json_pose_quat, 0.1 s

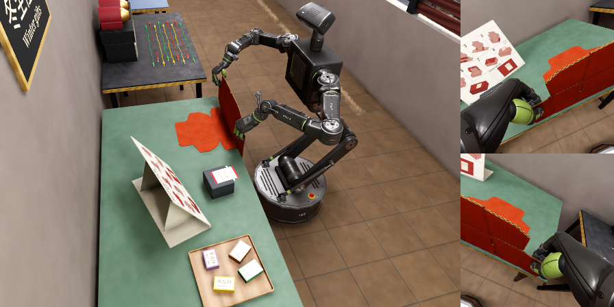R 457 -239 142, -5 23 -97, 100 -1 -6, 0, tips 16 38 124, 21 52 126, 4 53 126, -13 51 122, -28 49 109. L 456 216 141, -4 -27 -96, -100 1 4, 0, tips 16 -41 124, 21 -56 125, 4 -56 124, -13 -56 122, -28 -54 109. Base. Camera 867 1430 1198, -20 -70 -68, -97 25 3
{"right": {"position": [0.457, -0.239, 0.142], "rotation": [0.102, -0.709, -0.695, -0.064], "gripper": 0.000, "thumb": [0.016, 0.038, 0.124], "index": [0.021, 0.052, 0.126], "middle": [0.004, 0.053, 0.126], "ring": [-0.013, 0.051, 0.122], "little": [-0.028, 0.049, 0.109]}, "left": {"position": [0.456, 0.216, 0.141], "rotation": [0.112, 0.700, -0.701, 0.080], "gripper": 0.000, "thumb": [0.016, -0.041, 0.124], "index": [0.021, -0.056, 0.125], "middle": [0.004, -0.056, 0.124], "ring": [-0.013, -0.056, 0.122], "little": [-0.028, -0.054, 0.109]}, "base": [0.000, 0.000, 0.000]}

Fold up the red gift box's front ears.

{"right": {"position": [0.453, -0.241, 0.140], "rotation": [0.043, -0.701, -0.701, -0.125], "thumb": [0.016, 0.050, 0.120], "index": [0.020, 0.046, 0.123], "middle": [0.004, 0.052, 0.125], "ring": [-0.012, 0.048, 0.120]}, "left": {"position": [0.451, 0.217, 0.139], "rotation": [0.052, 0.691, -0.708, 0.138], "thumb": [0.016, -0.050, 0.121], "index": [0.020, -0.050, 0.123], "ring": [-0.013, -0.055, 0.121], "little": [-0.029, -0.053, 0.109]}}
